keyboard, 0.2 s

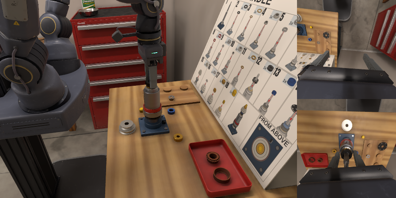R -8 302 611, 0 100 0, -24 0 97, 43. L -27 140 1022, 0 100 0, -14 0 99, 110. Base. Camera 481, -3 52 86, 100 5 0

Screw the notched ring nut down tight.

R> q23
